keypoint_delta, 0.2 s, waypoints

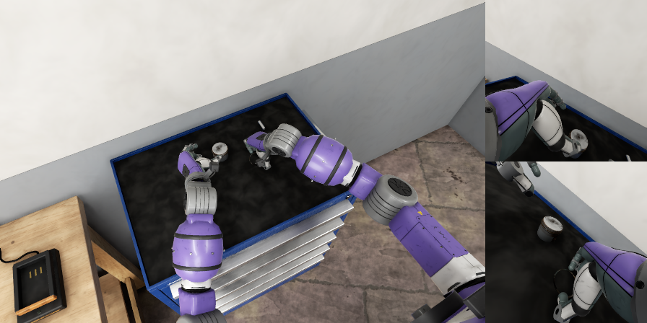R 14 841 584, 0 100 0, -57 0 82, 31, tips 16 16 107, 16 78 108, 6 45 65, -10 42 57. L -139 735 540, 38 52 76, 88 5 -48, 46, tips 15 -5 124, 15 -88 125, 6 -43 74, -10 -40 66. Camera 840, -3 82 56, 100 4 0

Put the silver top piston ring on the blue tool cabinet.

R500494500504500494496500506t499493508i499507509m500499504r500499504 L500500500504500498496499502t500500500i500500500m500500500r500500499
